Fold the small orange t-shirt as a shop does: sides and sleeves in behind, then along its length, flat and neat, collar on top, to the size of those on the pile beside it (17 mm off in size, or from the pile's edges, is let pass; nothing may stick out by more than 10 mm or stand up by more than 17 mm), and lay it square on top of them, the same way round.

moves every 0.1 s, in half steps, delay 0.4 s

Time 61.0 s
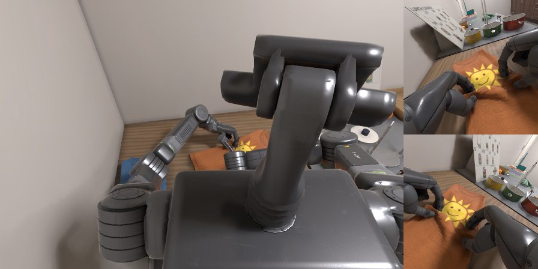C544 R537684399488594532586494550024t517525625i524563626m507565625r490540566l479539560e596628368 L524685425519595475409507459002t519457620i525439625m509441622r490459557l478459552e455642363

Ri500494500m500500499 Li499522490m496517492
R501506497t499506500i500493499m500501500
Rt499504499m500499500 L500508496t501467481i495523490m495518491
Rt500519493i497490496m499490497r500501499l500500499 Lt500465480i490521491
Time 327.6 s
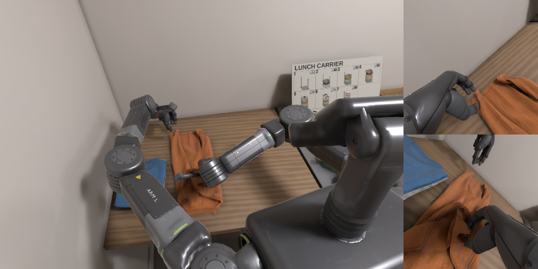C544 R497683382502600504486496599023t515528624i524566625m506566625r490540566l479539560e570622389 L461667444519598501483504401027t515474624i524432625m506432625r491460566l479461560e449613343

R503498498e500510500
Rm500496500e503516501
Rt500503500i500496500m500496500
Rt500503500i500496500m500496500
Ri500496500m500496500
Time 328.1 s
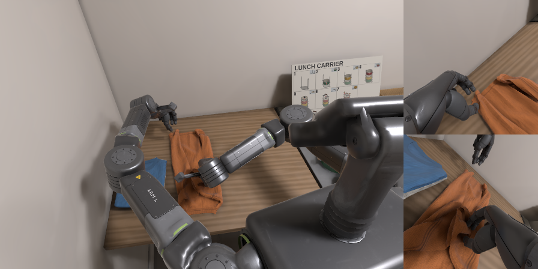C544 R497683382502600504486496599020t515529624i524565625m506564625r490540566l479539560e570622389 L461667444519598500483504401027t515474624i524432625m506432625r491460566l479461560e449613343

Rt500503500i500495500m500496500
Rt500503500i500495500m500496500
Rt500503500i500495500m500496500
Rt500504500i500495500m500496500
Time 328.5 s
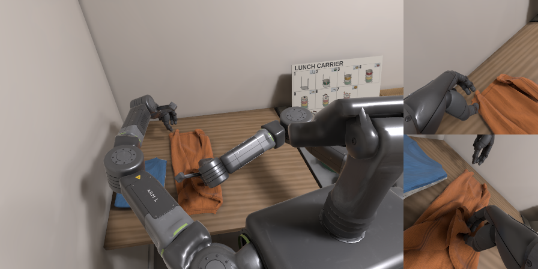C544 R497684382502600504486496599012t515533624i524560625m506559625r490540566l479539560e571624389 L461667444519598500483504401027t515474624i524432625m506432625r491460566l479461560e449613343

Ri500495500m500496500
Rt499504500i500494499m500495500
Rt499504500i499494499m500495500
Rt500504500i499495499m500495500
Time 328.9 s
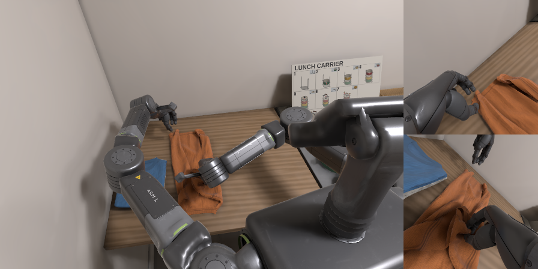C544 R497684382502600504486496599003t515536624i524555626m506555625r490540566l479539560e571624389 L461667444519598501483504401027t515474624i524432625m506432625r491460566l479461560e449613343

Rt500506500
Ri499498499m500498499
Rt501512496i498495498m499494497r500500499l500500499
Rt502519492i497491496m498490494r500500497l501500497
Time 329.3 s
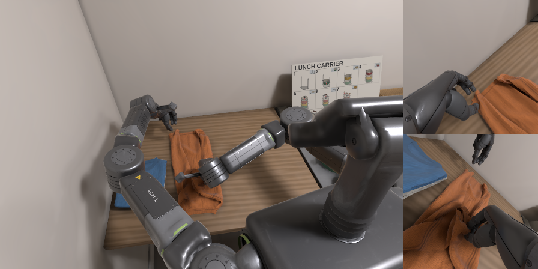C544 R497684382502600504486496599000t515538625i524550626m507551626r490540566l479539560e571624389 L461667444519598500483504401027t515474624i524432625m506432625r491460566l479461560e449613343

Rt503525489i496488495m498487493
Rt503525490r500500497l501501497
R501498497r500500497l501500497
Re499512498
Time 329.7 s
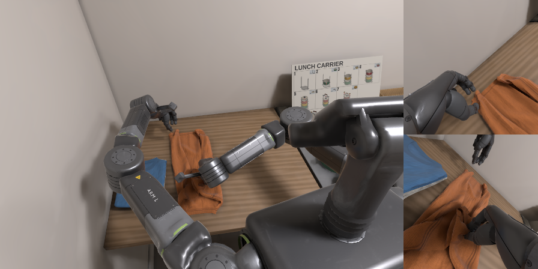C544 R497684382502600504486496599000t515538626i524549625m507550626r490540565l478539559e571624389 L461667444519598501483504401027t515474624i524432625m506432625r491460566l479461560e449613343

Rr500500497l500500498
R502498496r500501497l500500498e503524498
R502498496l500500498e503524498
Rr500501498l500501498e502524496
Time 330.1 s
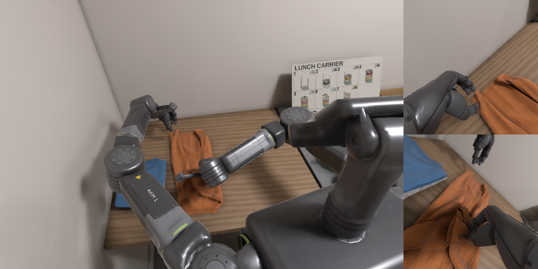C544 R497684382502600504486496599000t514539625i522548625m507548626r490540561l479539555e571624389 L461667444519598500483504401027t515474624i524432625m506432625r491460566l479461560e449613343

Rr500501498
Rl500501499
Rr500501499l500501499
Rr499501499
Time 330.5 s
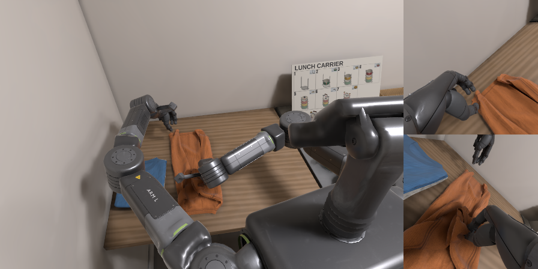C544 R497683382502600504486496599000t514539625i522548625m507548626r490541558l479539553e571627389 L461667444519598501483504401027t515474624i524432625m506432625r491460566l479461560e449613343

Rl500501499
Rr499501499
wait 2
R501492497r500501500
R498486497
R494480494
R492476495
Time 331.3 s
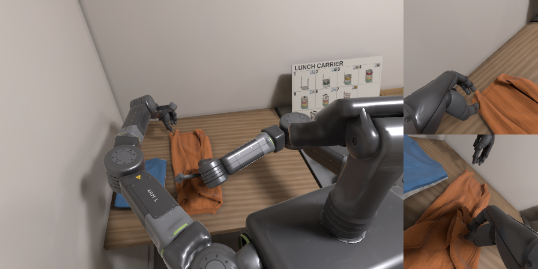C544 R497684382502600504486496599000t514539625i522548625m507548626r489542556l478542551e571629388 L461667444519598500483504401027t515474624i524432625m506432625r491460566l479461560e449613343

R491476496499500503500
R489478497
R486480497500500504500
R486484497500500504500
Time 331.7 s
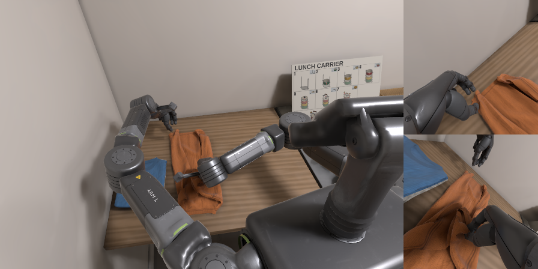C544 R496681381502600504486497599000t514539625i522548625m507548626r490543556l478542551e571628388 L461667444519598500483504401027t515474624i524432625m506432625r491460566l479461560e449613343

R489488497
R492492498499500503500
R496494498499500503500
hold
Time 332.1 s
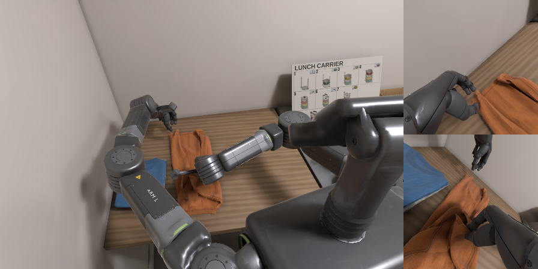C544 R494678381500600504486497599000t514539625i522548625m507548626r490543556l478542551e569626388 L461667444519598500483504401027t515474624i524432625m506432625r491460566l479461560e449613343

hold
hold
hold
R499494498
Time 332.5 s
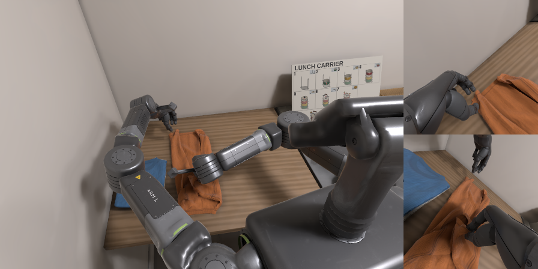C544 R491676381498600503486496599000t514539625i522548625m507548626r490543556l478542551e568626387 L461667444519598501483504401027t515474624i524432625m506432625r491460566l479461560e449613343

R493490497
R489486497
R486486497
R483486499499500503500
R480486498
R479488497
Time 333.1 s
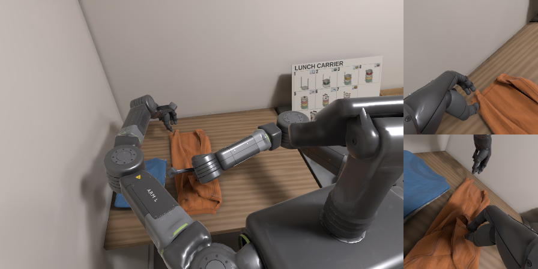C544 R490676380498600503486497599000t514539625i522548625m507548626r490543556l478542551e568626387 L461667444519598500483504401027t515474624i524432625m506432625r491460566l479461560e449613343

R479492497501500502500
R476496496
R475498497500500504500
R476500496
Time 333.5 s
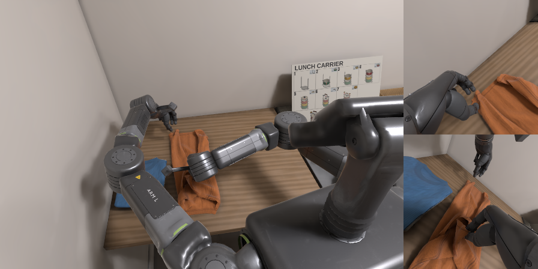C544 R487674380497600503486497599000t514539625i522548625m507548626r490543556l478542551e565625386 L461667444519598501483504401027t515474624i524432625m506432625r491460566l479461560e449613343

R479504497
R482506497
R483506496
R486506497
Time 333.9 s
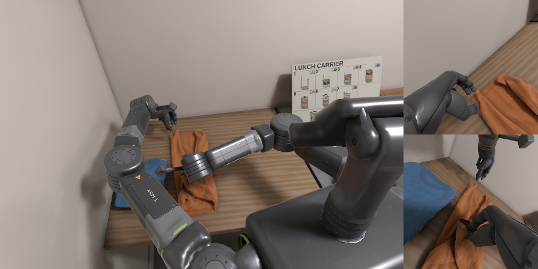C544 R482673380495600503486496599000t514539625i522548625m507548626r490543556l478542551e562625383 L461667444519598501483504401027t515474624i524432625m506432625r491460566l479461560e449613343

R489506497499500503500
hold
hold
hold
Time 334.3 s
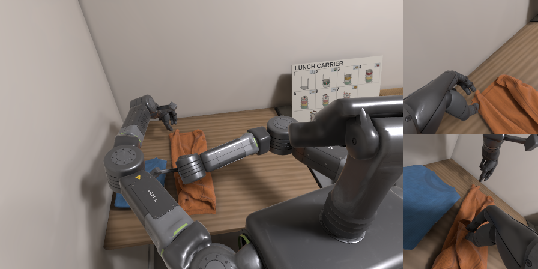C544 R478674379495600503486496599000t514539625i522548625m507548626r490543556l478542551e559625381 L461667444519598500483504401027t515474624i524432625m506432625r491460566l479461560e449613343

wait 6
R506494499501498502500
R509490499500498504500
R514488500499496506500
R517486501499496506500
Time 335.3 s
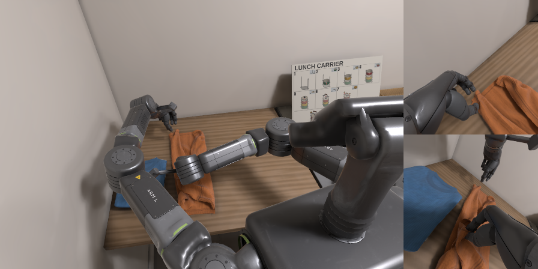C544 R476675379494600502486497599000t514539625i522548625m507548626r490543556l478542551e558626380 L461667444519598501483504401027t515474624i524432625m506432625r491460566l479461560e449613343

R519484500500496507500
R522482501498496508500
R524482501498496508500e530492522
R527482502499496506500
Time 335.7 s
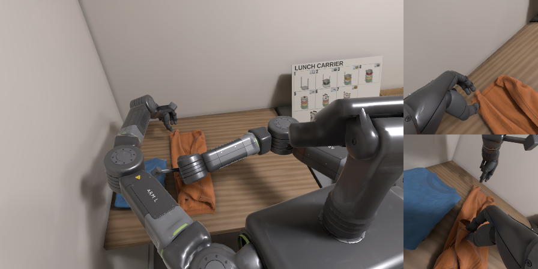C544 R478674379492600502484497599000t514539625i522548625m507548626r490543556l478542551e560626382 L461667444519598501483504401027t515474624i524432625m506432625r491460566l479461560e449613343

R532480502499494503500
R534476502500494500500
R538474505500494500500
R540474504500494500500
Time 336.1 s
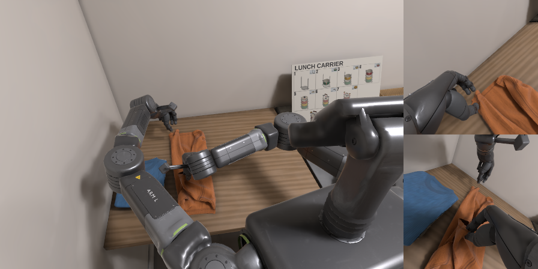C544 R481671380486599501482496598000t514539625i522548625m507548626r490543556l478542551e565626385 L461667444519598501483504401027t515474624i524432625m506432625r491460566l479461560e449613343

R543476504500494500500
R543478504500494500500
R544482506
R543486504501496497500e534486514
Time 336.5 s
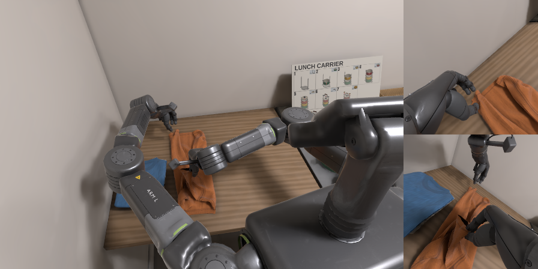C544 R488667380486599500478496597000t514539625i522548625m507548626r490543556l478542551e571624389 L461667444519598501483504401027t515474624i524432625m506432625r491460566l479461560e449613343

R543488504503496493500
R542488503504496491500
R542492503501496490500
R539494502501498490500
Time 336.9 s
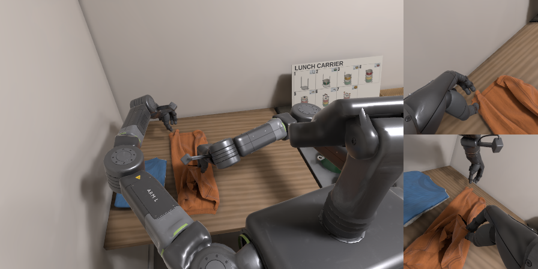C544 R495664381486599500475496597000t514539625i522548625m507548626r490543556l478542551e578622393 L461667444519598501483504401027t515474624i524432625m506432625r491460566l479461560e448613343

R537498503502500492500
R534502502503500493500
R532504502501500494500
R529504501501500494500
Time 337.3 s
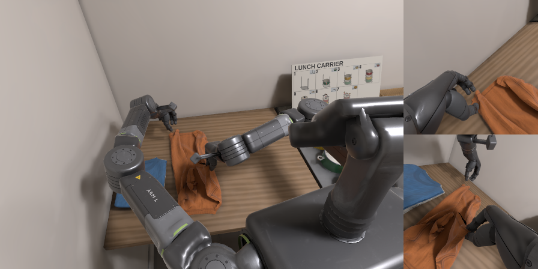C544 R503662382491600501472496596000t514539625i522548625m507548626r490543556l478542551e584620395 L461667444519598501483504401027t515474624i524432625m506432625r491460566l479461560e448613343

R526506500501500494500e517490504
R524506501501500494500e515480505
R520504502e514476503
R516504499501500497500e509482504
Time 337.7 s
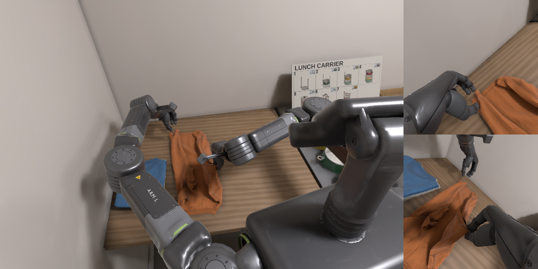C544 R509663383496600502472496596000t514539625i522548625m507548626r490543556l478542551e588619396 L461667444519598501483504401027t515474624i524432625m506432625r491460566l479461560e448613343

R512500500e506486501
hold
hold
hold
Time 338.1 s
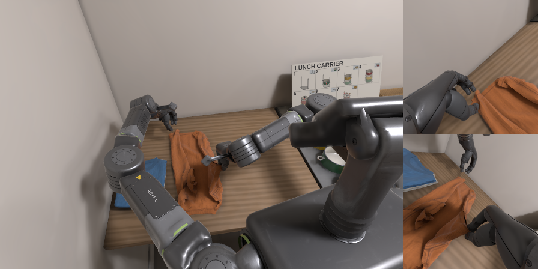C544 R513664384499600503472497596000t514539625i522548625m507548626r490543556l478542551e590617397 L461667444519598500483504401027t515474624i524432625m506432625r491460566l479461560e449614343

R502498499
hold
hold
hold
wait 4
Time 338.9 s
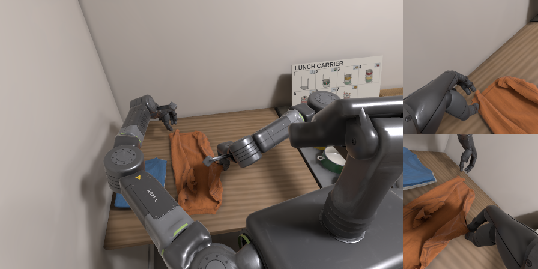C544 R514664384499600503472496596000t514539625i522548625m507548626r490543556l478542551e591615397 L461667444519598500483504401027t515474624i524432625m506432625r491460566l479461560e448614342

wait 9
R502498499
R501498502 B498500500
R499498506 B497500500
R500498507 B495500500
R498496508 B494499500
R496498512 B493499500
R495498515 B492499500
R494498518 B491499500
R494498520 B490499500
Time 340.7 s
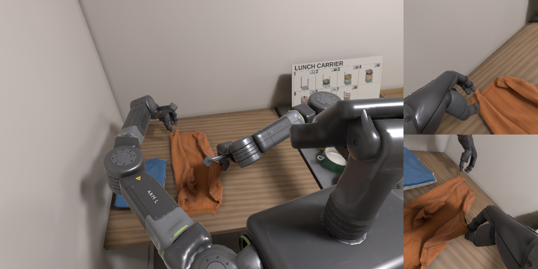C544 R514664384499600503472496596000t514539625i522548625m507548626r490543556l478542551e591615396 L461667443519598501483504401027t515474624i524432625m506432625r491460566l479461560e449613341

R494496520 B489499500
R491498524 B488499500
R490498525 B487499500
R490498525 B486499500
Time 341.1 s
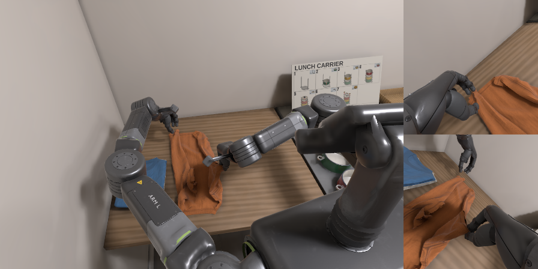C544 R514665384499600503472497596000t514539625i522548625m507548626r490543556l478542551e593615393 L463667440519598500483504401027t515474624i524432625m506432625r491460566l479461560e450613338

R489498528 B485499500
R489498528 B485498500
R488496531 B484498500
R488498533e497494499 B483498500
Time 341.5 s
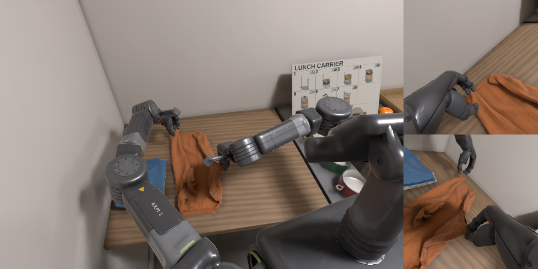C544 R514665384499600503472497596000t514539625i522548625m507548626r490543556l478542551e595615388 L465667435519598500483504401027t515474624i524432625m506432625r491460566l479461560e452613334

R488498533 B483499500
R488496533 B483499500
R486498534 B483499500
R486498534 B483498500
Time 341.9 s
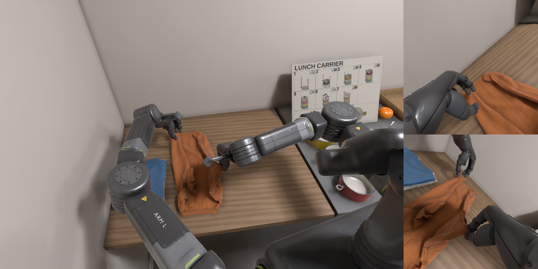C544 R514665384499600503472497596000t514539625i522548625m507548626r490543556l478542551e598615383 L467667429519598501483504401027t515474624i524432625m506432625r491460566l479461560e455613328

R488498533 B482498500
R489498535 B482498500
R487496532 B482498500
R487496532 B483498500
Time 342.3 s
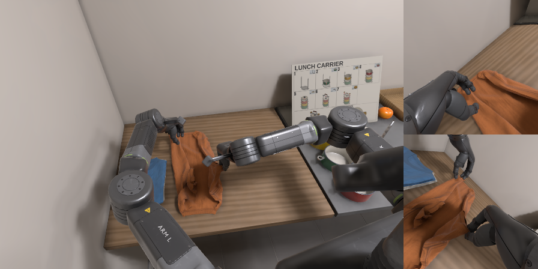C544 R514665384499600503472497596000t514539625i522548625m507548626r490543556l478542551e599615376 L470667423519598501483504401027t515474624i524432625m506432625r491460566l479461560e458613321

R488498533 B483499500
R489498532e489496497 B484499500
R488498531 B484499500
R488498531 B485498500
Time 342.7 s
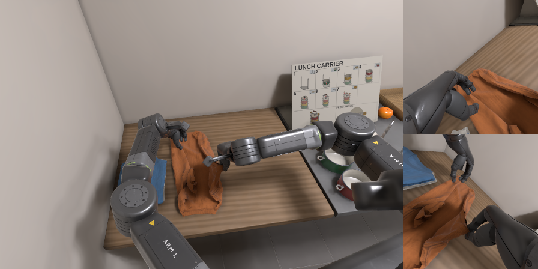C544 R514664384499600503472497596000t514539625i522548625m507548626r490543556l478542551e601615369 L474667416519598501483504401027t515474624i524432625m506432625r491460566l479461560e461613315

R490496530 B486498500
R491498527 B486499500
R491498524 B487499500
R490498522 B488499500
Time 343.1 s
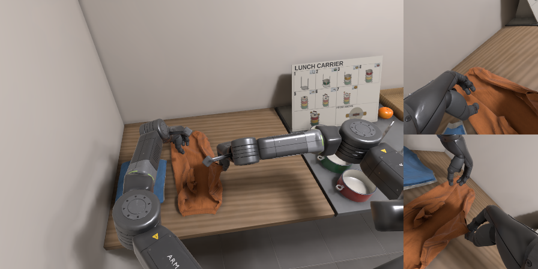C544 R514665384499600503472497596000t514539625i522548625m507548626r490543556l478542551e602615362 L476667410519598500483504401027t515474624i524432625m506432625r491460566l479461560e464614308

R492496521 B489499500
R494498520 B490499499
R495496515 B491499500
R497498514 B492499500
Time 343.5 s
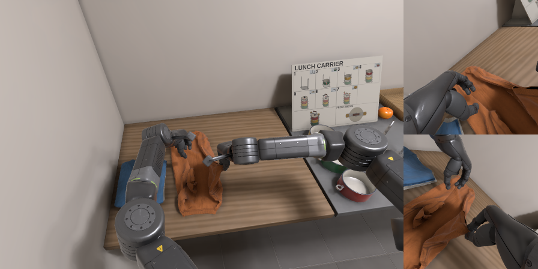C544 R514665384499600503472497596000t514539625i522548625m507548626r490543556l478542551e602615355 L479667404519598500483504401027t515474624i524432625m506432625r491460566l479461560e466613303

R496498512 B493499500
R497498511 B495500500
R498498508 B496500500
hold
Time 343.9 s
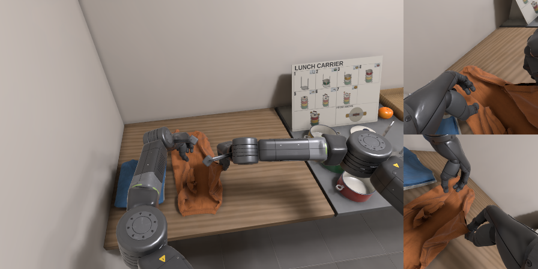C544 R514664384499600503472497596000t514539625i522548625m507548626r490543556l478542551e602616351 L480667401519598501483504402027t515474624i524432625m506432625r491460566l479461560e468613299

R501498502 B498500500
hold
hold
hold
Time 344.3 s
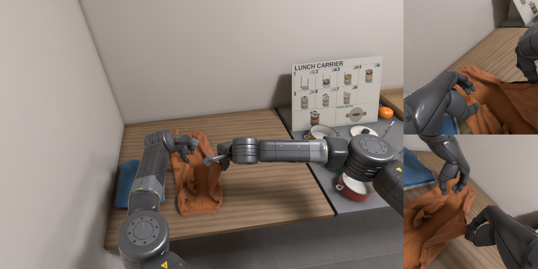C544 R514664384499600503472496596000t514539625i522548625m507548626r490543556l478542551e601616348 L481667398519598501483504401027t515474624i524432625m506432625r491460566l479461560e469613297

hold
hold
R506494499499500503500 L506496494501498502500t500497501i500505500m500505500
R509492499499498506500 L507496489
